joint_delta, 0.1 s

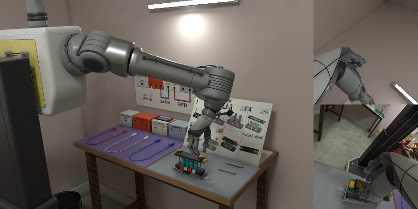R joints 41 63 -59 96 102 -94 -122, 471 -391 122, 0 0 -100, -93 37 0, 28, tips 15 29 134, 26 73 135, 7 72 135, -11 43 71. L joints -4 47 2 141 -28 -38 146, 514 351 608, 81 -56 17, -47 -80 -36, 104, tips 9 10 133, 25 -112 135, 7 -113 135, -11 -113 131. Torso joints 890. Base. Camera -581 -920 662, 79 56 -27, 56 -82 -6

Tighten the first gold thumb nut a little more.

R500500500500500500500501t500499500i500500500r500501500 B500500500
